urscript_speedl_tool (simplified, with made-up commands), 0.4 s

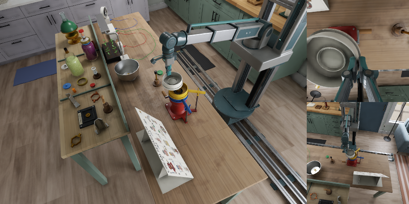R 23 768 863, -1 100 0, -36 -1 93, 4. Camera 1071, -7 77 63, 100 9 0

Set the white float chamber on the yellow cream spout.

speedl(in_tool([-0.044, -0.037, 0.046, 0.00, 0.00, 0.00]), a=5)
rq_move(255)
